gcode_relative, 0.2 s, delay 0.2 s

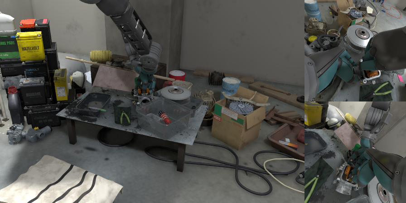R 483 30 95, 0 0 -100, -4 100 0, 0, tips 20 39 106, 19 53 107, 6 45 63, -10 43 56. L 478 64 59, -28 -70 -66, -89 -8 45, 17, tips 15 -24 124, 15 -67 125, 7 -45 63, -10 -43 56. Base. Camera 459 -1126 639, 4 89 -46, 100 -4 2

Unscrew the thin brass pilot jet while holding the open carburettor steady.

T1 G91 G1 X0.5 Y-0.6 Z0.7 A0.0 B0.0 C0.0 S3.2
T1 M100 (thumb) -0.4 -0.8 -2.4
T1 M100 (index) -0.1 1.0 -0.2
T2 G91 G1 X0.0 Y0.0 Z0.0 A0.0 B0.0 C0.0 S2.0
